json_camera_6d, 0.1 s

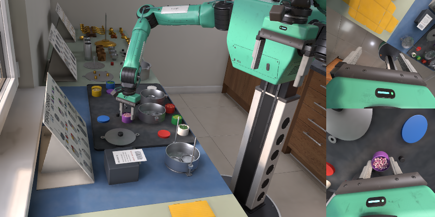R -175 33 1447, -10 88 46, -87 -30 40, 52. L 270 -87 707, -11 88 46, -59 -43 68, 110. Base. Camera 1504, 10 -88 -46
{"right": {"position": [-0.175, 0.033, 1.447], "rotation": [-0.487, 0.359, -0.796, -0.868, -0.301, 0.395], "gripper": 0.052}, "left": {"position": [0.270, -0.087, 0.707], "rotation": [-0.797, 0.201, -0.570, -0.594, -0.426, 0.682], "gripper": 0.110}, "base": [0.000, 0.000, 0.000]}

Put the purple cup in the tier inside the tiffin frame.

{"right": {"position": [-0.172, 0.010, 1.433], "rotation": [-0.487, 0.352, -0.799, -0.868, -0.300, 0.396], "gripper": 0.042}, "left": {"position": [0.270, -0.087, 0.707], "rotation": [-0.797, 0.200, -0.570, -0.594, -0.428, 0.681], "gripper": 0.110}, "base": [0.000, 0.000, 0.000]}
